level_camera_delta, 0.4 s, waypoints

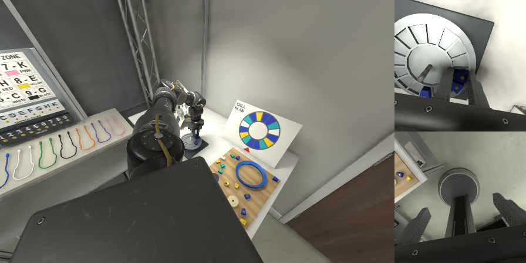R 268 387 -67, 0 100 0, 39 0 -92, 110. L -9 653 710, 0 100 0, 73 0 69, 24. Base. Head 67 41. Camera 719, 0 66 75, 100 0 0

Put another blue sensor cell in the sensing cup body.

R500500500 L502490499500500500515 B500500500
